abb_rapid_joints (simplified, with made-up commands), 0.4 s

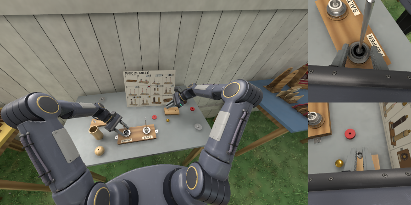R joints 21 42 8 83 23 59 68, 545 -194 99, 8 70 -71, 99 -12 0, 12. L joints 7 44 -4 97 20 66 42, 410 130 54, -36 -61 -71, -86 50 0, 46. Torso joints 522. Base. Camera 53 -13 696, 67 -11 -73, -15 -99 0
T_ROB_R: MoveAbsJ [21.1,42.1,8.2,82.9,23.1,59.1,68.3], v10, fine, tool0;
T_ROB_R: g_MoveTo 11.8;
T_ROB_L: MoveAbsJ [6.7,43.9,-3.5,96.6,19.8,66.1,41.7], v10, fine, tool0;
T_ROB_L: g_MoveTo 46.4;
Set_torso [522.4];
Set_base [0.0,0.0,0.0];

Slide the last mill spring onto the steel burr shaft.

T_ROB_R: MoveAbsJ [15.5,31.2,10.1,96.7,24.4,55.0,72.1], v300, fine, tool0;
T_ROB_R: g_MoveTo 0.4;
T_ROB_L: MoveAbsJ [8.7,42.2,-4.9,89.1,19.3,74.4,43.4], v150, fine, tool0;
T_ROB_L: g_MoveTo 35.4;
Set_base [0.2,0.1,0.0];
